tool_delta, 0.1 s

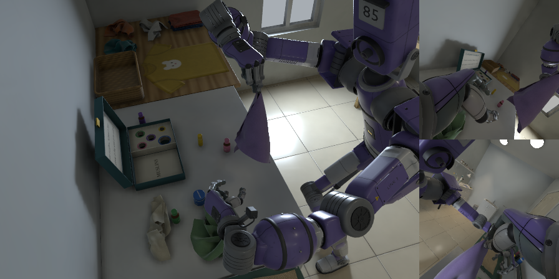R 103 529 693, 20 93 -29, 49 -36 -79, 0, tips 14 41 124, 17 52 126, 6 45 63, -10 43 56. L 26 714 502, 43 40 81, 88 0 -47, 26, tips 15 -19 124, 15 -75 125, 6 -44 74, -10 -40 66. Base. Camera 971, -3 72 69, 100 5 0

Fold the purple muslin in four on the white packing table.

R507504502501503489501t503510497i502490496m500500501r500499500 L503496501496499502501t500501500i500500500m500500500r500500500 B500500500
